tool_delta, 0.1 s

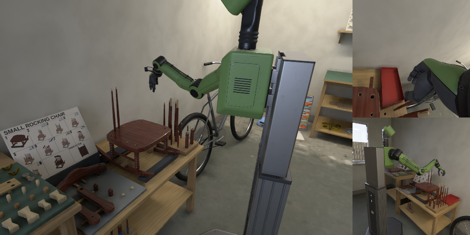R -141 452 1528, -3 100 4, -29 -5 95, 29, tips 15 25 125, 23 69 126, 7 69 125, -10 40 66. Base. Camera 838, 1 39 92, 100 -3 0

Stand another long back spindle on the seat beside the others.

R455514530499498513500t500500500i500500500m500499500r500500500
